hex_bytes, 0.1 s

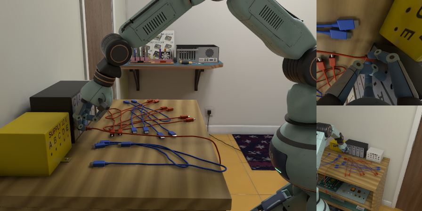R -221 297 854, -42 90 6, -89 -43 16, 19, tips 0 28 102, 10 -2 141, -12 4 144. Base. Camera 1160, 0 26 96, 100 1 0

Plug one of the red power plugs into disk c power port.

7FF80980374D813808E57800800800800800800800800800800800800
